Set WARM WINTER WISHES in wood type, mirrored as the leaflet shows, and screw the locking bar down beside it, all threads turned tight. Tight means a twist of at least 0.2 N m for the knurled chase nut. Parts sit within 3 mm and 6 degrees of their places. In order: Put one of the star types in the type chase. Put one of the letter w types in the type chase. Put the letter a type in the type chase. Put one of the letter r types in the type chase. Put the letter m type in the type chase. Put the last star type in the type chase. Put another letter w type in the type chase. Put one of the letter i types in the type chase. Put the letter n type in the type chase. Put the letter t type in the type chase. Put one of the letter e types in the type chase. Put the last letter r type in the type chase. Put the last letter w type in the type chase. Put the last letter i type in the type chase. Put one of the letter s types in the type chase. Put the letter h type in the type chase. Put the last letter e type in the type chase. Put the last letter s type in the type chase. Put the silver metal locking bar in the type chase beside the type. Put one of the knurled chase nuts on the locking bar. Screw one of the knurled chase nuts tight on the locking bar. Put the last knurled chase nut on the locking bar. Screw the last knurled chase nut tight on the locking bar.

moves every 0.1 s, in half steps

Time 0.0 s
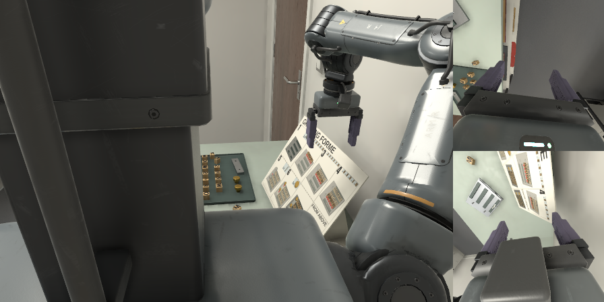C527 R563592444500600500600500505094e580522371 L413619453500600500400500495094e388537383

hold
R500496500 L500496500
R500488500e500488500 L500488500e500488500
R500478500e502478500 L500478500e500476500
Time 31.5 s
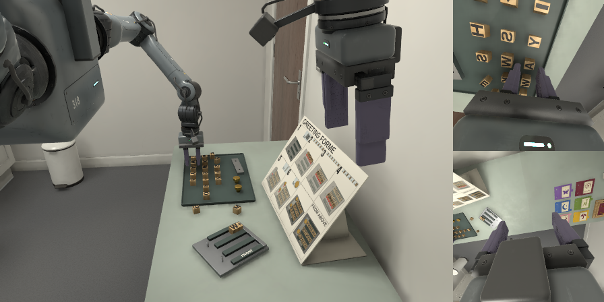C527 R535542344515599499504499400094e454468318 L463663551500600500400500493034e420535573

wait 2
L500500500
hold
L500502500
L500506500
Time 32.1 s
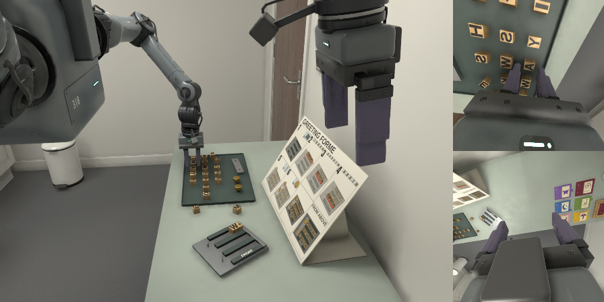C527 R535542344515599499504499400094e454468318 L463663551500600500400500493034e420536573

L500512500
L500518500
L500520500500500500481
L500516500
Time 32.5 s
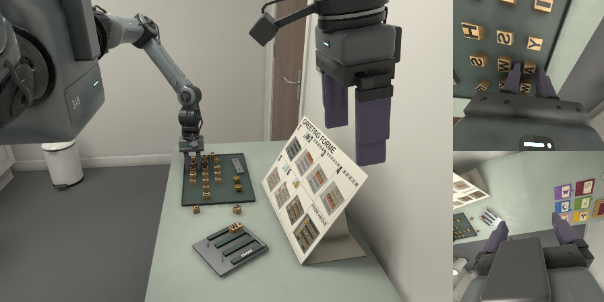C527 R535542344515599499504499400094e454468318 L463667551500600500400500493034e423537572

L500510502
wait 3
L500500500500500500491
hold
hold
L500492500
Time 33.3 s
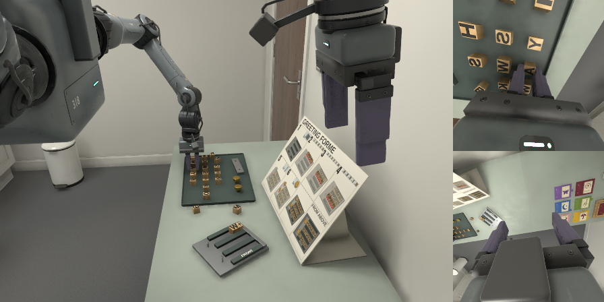C527 R535542344515599499504499400094e454468318 L463668551500600500400500493021e424538572

L500480498
L500460496500496498500
L503448490500490498500
L512452463500480500500
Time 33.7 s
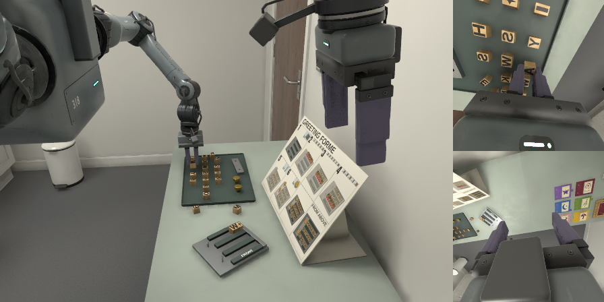C527 R535542344515599500504499400094e454468318 L463660550501600500401501490021e418535573

L524464430500466500500
L534480402500452498500
L539490387502440496500
L540494381502430496500e602524469
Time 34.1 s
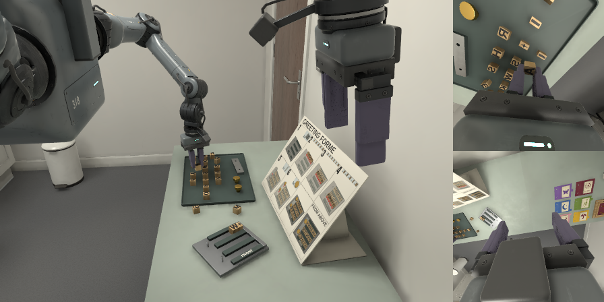C527 R535542344515599499504499400094e454468318 L470655530502600501410503456021e428537571

L540496379502424496500e613530457
L539498385504422496500e611540445
L535498388504422498500
L535496388504422498500
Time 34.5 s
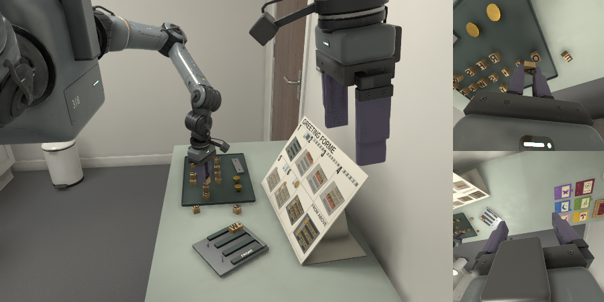C527 R535542344515599499504499400094e454467318 L478654504503600505450506414021e453545559

L537496387506420500500
L537498383506420500500e603530391
L536498379506420500500e606500375
L535496386506426500500e594484370
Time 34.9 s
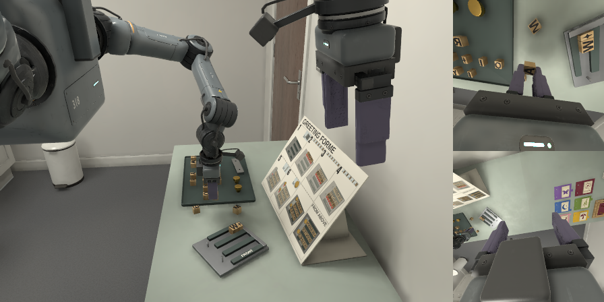C527 R535542344515599499504499400094e454468318 L486653478499599510508510401021e476551535

L535496392504434500500e570482379
L528502404502446502500e545494397
L525506418502458502500e529502416
L518514439502470500500e520500431
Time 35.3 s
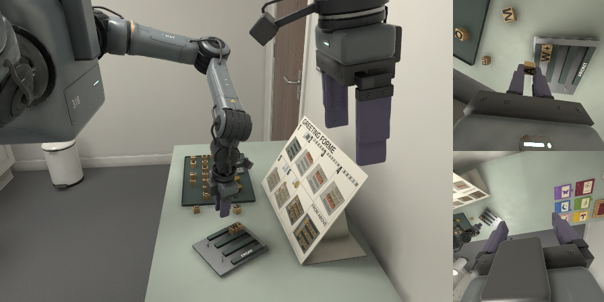C527 R535542344515599499504499400094e454467318 L493654456493599512548514413021e488549511

L513520457500480500500e511504451
L508522475500488500500e504508470
L501520492500494500500e499512486
L500514498500496500500
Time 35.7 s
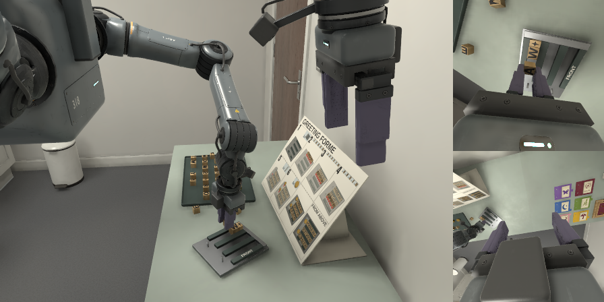C527 R535542344515599499504499400094e454467318 L495658450492599512557514419021e489550503

L500508500
L500504500
L500502500
hold
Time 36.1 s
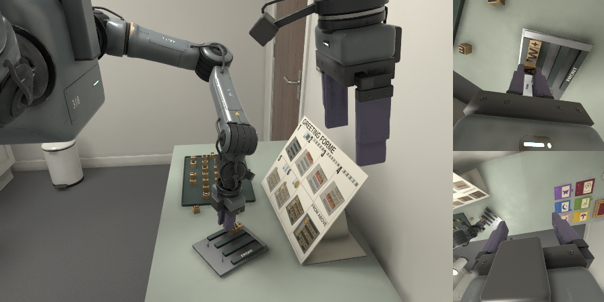C527 R535542344515599499504499400094e454467318 L495659450492599512557514419021e489551503

hold
L500508500
L500518500
L500520500
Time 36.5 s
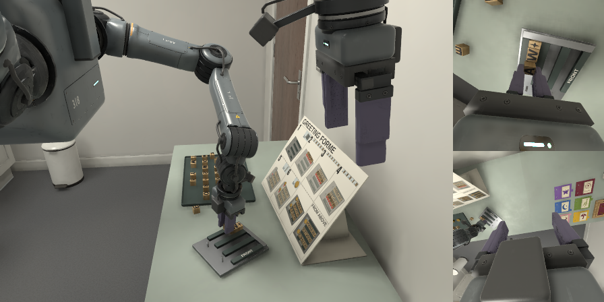C527 R535542344515599499504499400094e454467318 L495662450492599512557514419021e489553502

L500518500
L502512496
L502506494498500498500
L502504498492500495500
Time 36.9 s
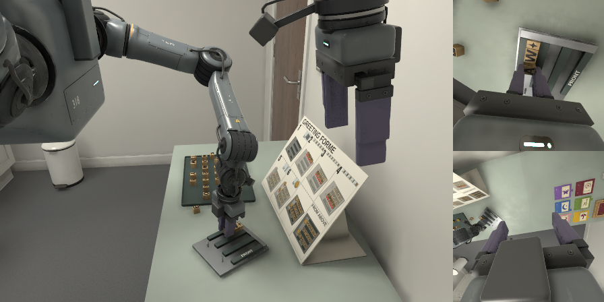C527 R535542344515599499504499400094e454467318 L495664449493599510558513419021e488554501

L500508502485500491500
L500510504485500489500
L500508504487500491500
L500506502
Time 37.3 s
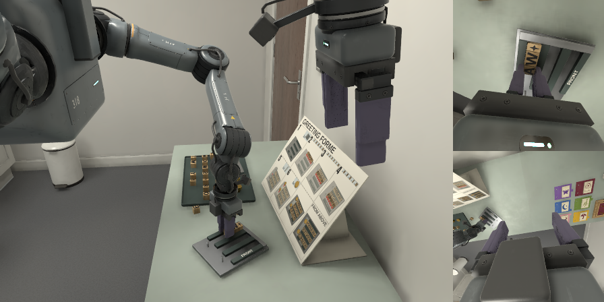C527 R535542344515599500504499400094e454467318 L496666450500600500558500419021e486555510

L500502502498500498500
hold
hold
L500500500500500500510
L500500500500500500507
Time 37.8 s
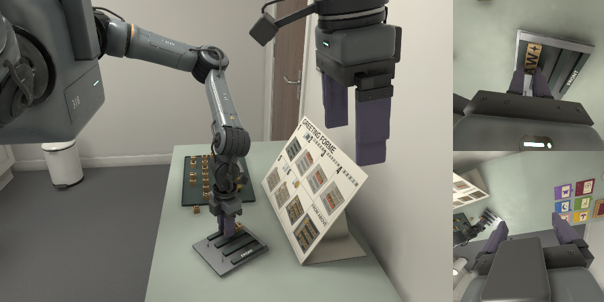C527 R535542344515599499504499400094e454467318 L496666450500600500558500419021e486555511

hold
hold
hold
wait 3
L500492500
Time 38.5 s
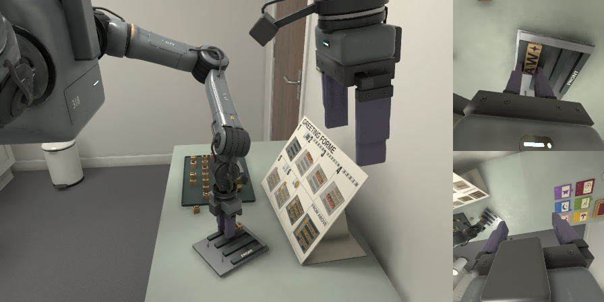C527 R535542344515599499504499400094e454467318 L495666450500600500558500419028e486555511

L500480502500500500506
L499466514
L496456532500502500500
L492464569500506500500
